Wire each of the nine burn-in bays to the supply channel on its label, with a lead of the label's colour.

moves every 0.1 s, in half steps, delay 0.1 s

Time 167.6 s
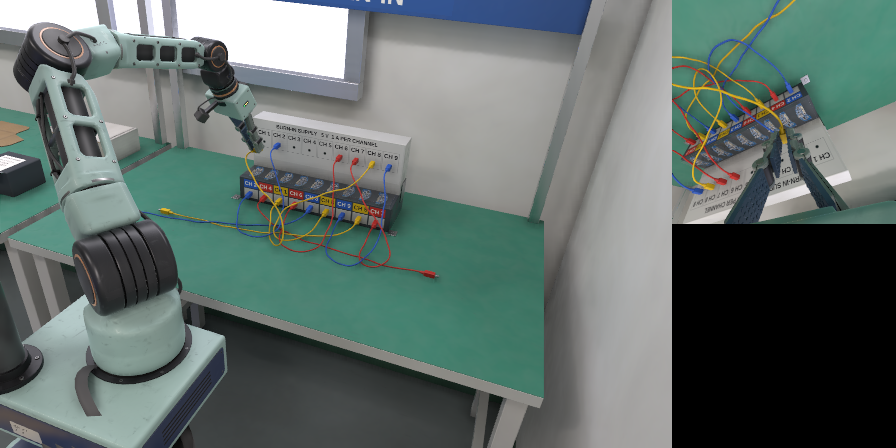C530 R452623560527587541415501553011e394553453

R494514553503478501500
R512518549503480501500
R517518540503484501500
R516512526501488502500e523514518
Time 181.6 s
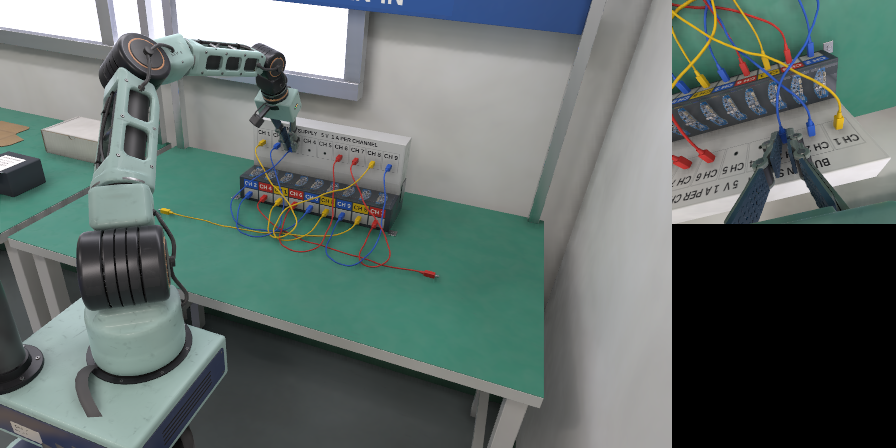C530 R477628572518587546407500536023e419557465

hold
hold
hold
R498494496500498500500
R497482493500496500500
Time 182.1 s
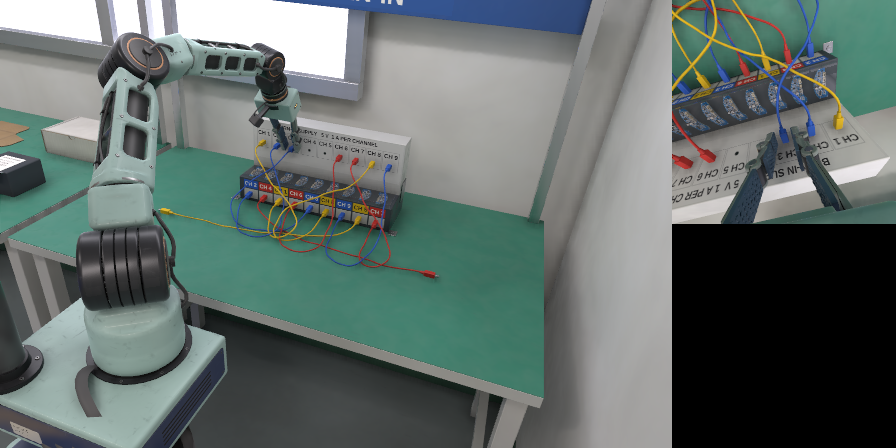C530 R477628571517587546406500535026e418556465

R487472486500488500500e493478483
R474468476500480500500
R459474472500472500500
R444488472500466500500
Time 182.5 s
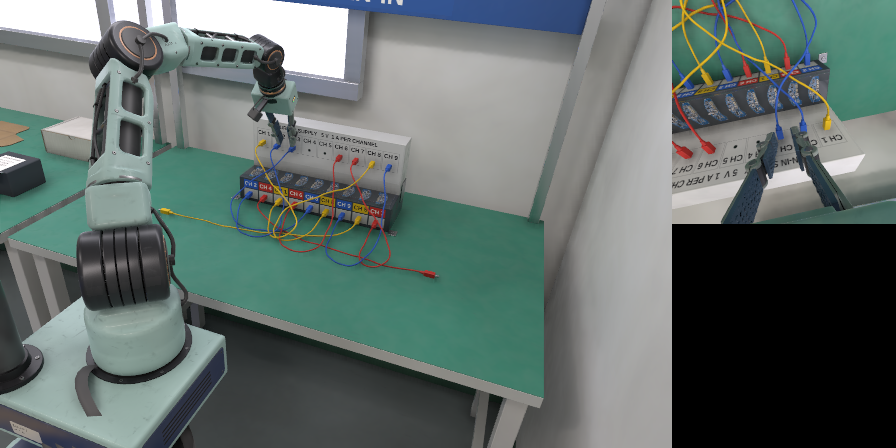C530 R472621567511587549402500522026e417549459

R437500475500462500500
R434502474500462500500
R436500473500462500500
R434502474498462501500e500476476
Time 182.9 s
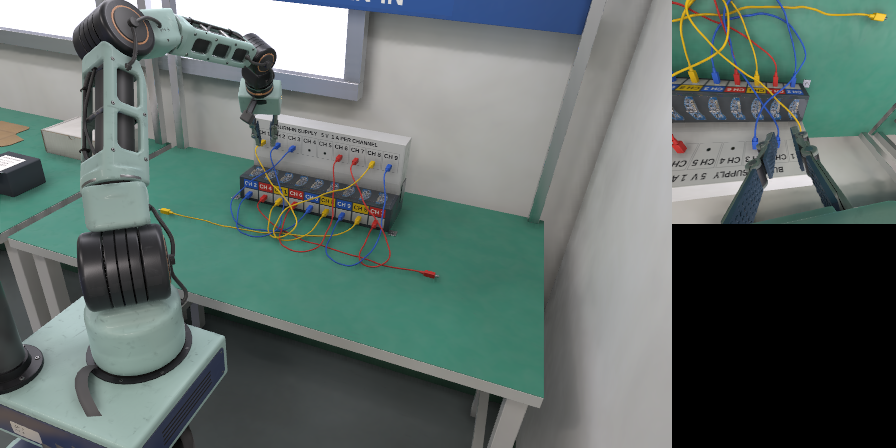C530 R458622561497586550400500493026e417540452

R437502475498462501500e501482482
R437502475498462501500
R440502476500462500500
R437502475500462500500
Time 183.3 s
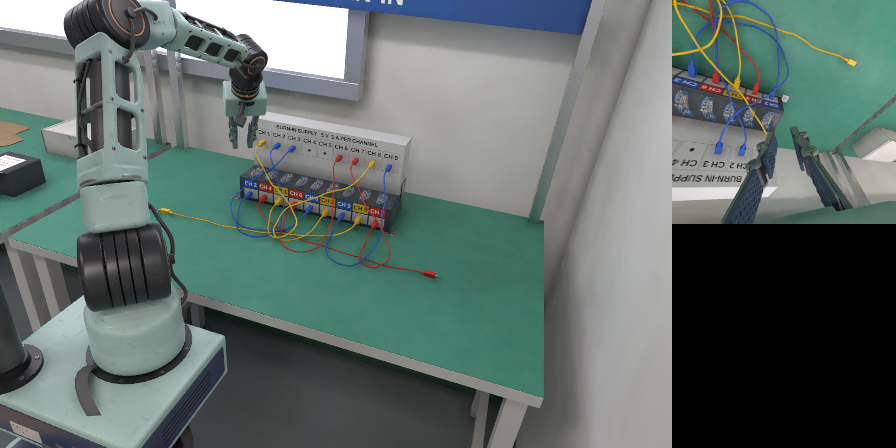C530 R444622556483587547406500465026e418536448

R435504476500462500500
R435506476500462500500
R438516477498462501500
R438528477498462501500e496506506
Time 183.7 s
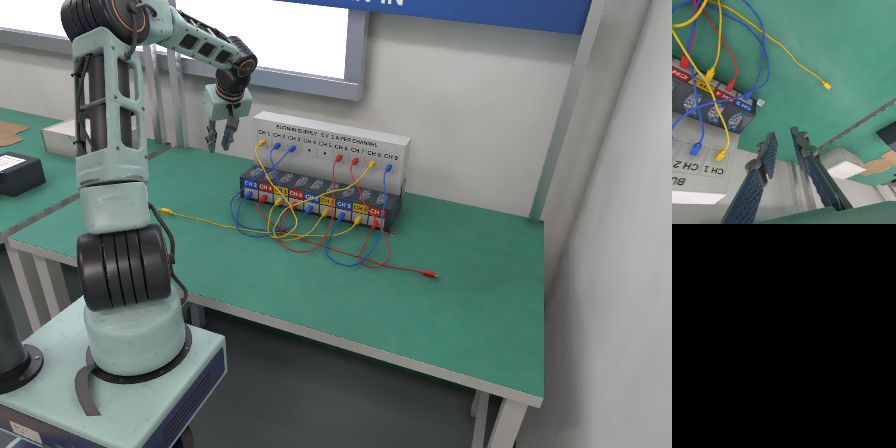C530 R430624550470587540420500440026e419534446

R435546476500462500500e492512512
R432562475500462500500
R438572477500462500500
R438574477500462500500
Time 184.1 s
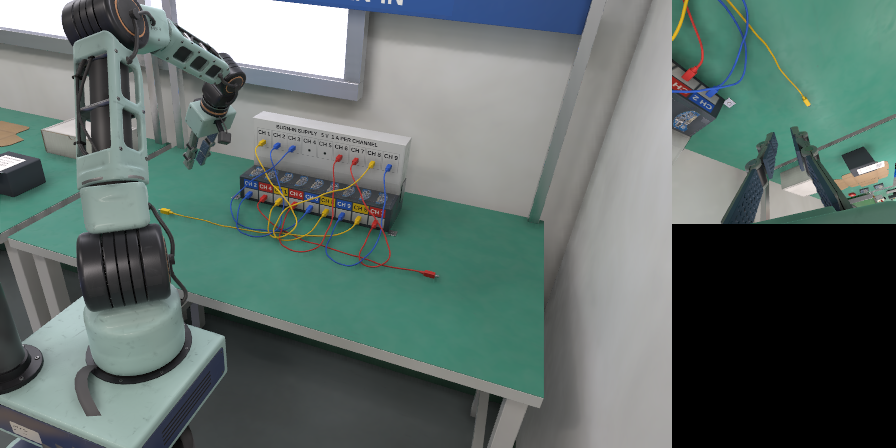C530 R416636545460587530441501420026e418537449

R438572477498464501500
R443566479500468500500
R453554483500474500500e485528522
R468536487500482500500
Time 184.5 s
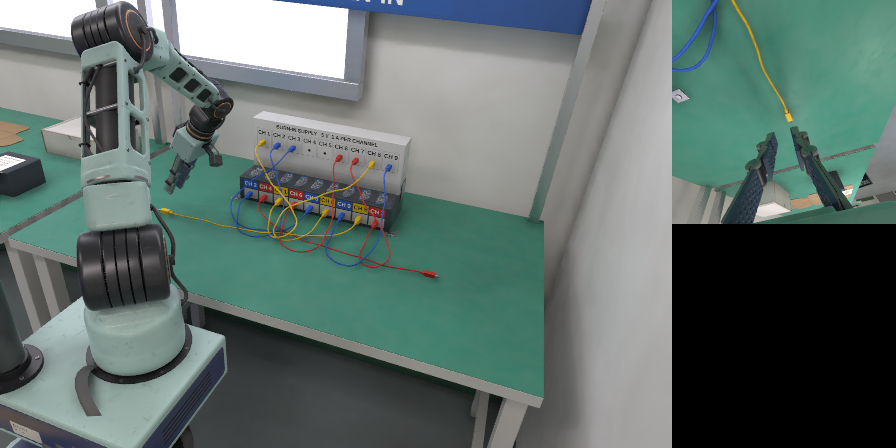C530 R404651541454587519462500408026e416544455

R482518495500490500500
hold
R498502501
R500500500
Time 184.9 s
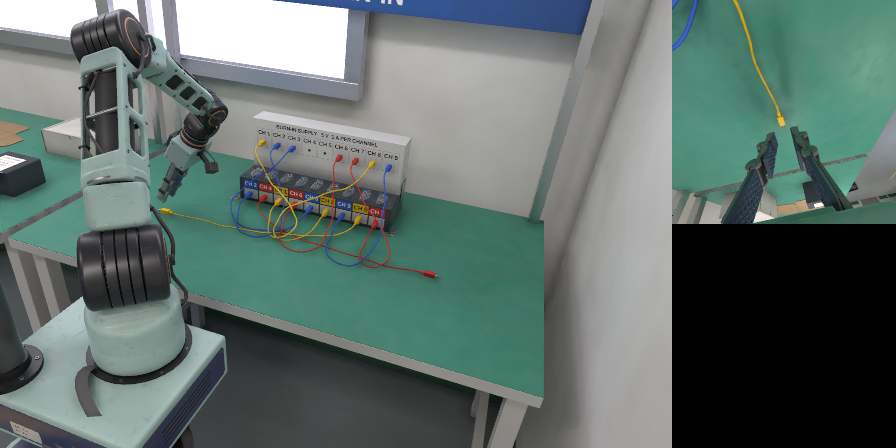C530 R401653540453587517466500406026e415545456

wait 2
R500506500
R500516500
R499528503
R497536503
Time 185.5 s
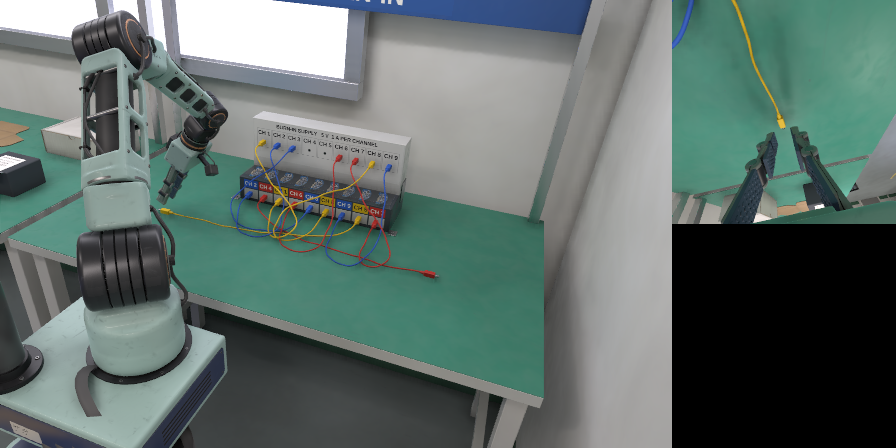C530 R401656540453587517466500406026e415547457

R496536502
R496530502
R500524500
R500518500
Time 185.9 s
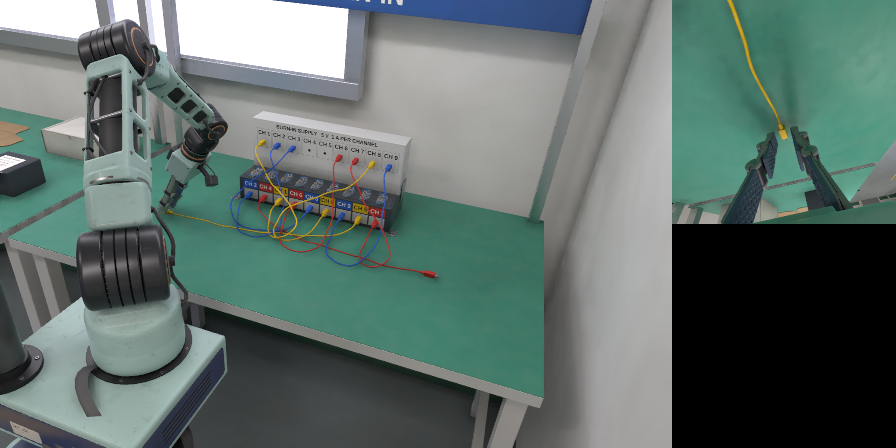C530 R401663540453587517466500406026e415550460

R500508500
hold
hold
R500500500500500500474
hold
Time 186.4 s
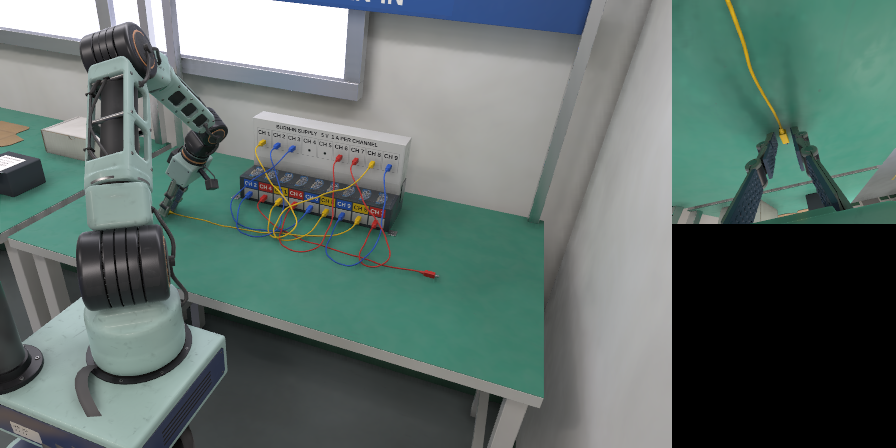C530 R401664540453587517466500406026e415550460

hold
hold
hold
hold
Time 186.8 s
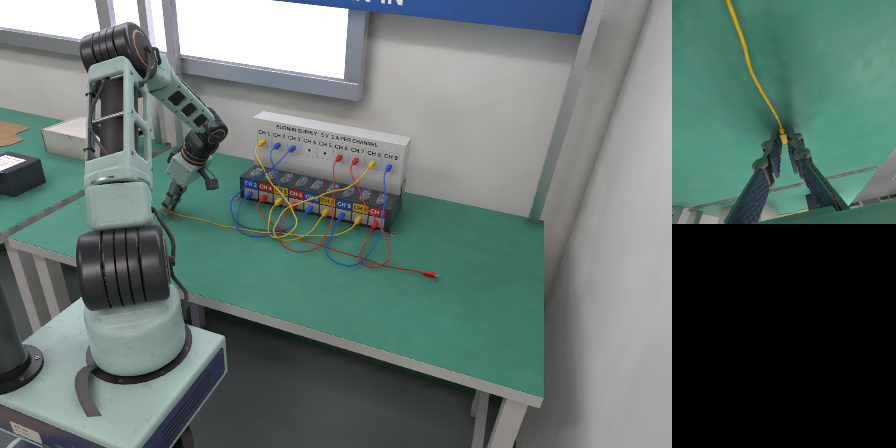C530 R401664540453587517466500406011e415551460

hold
hold
R502490499500504500500
R506476498500510500500
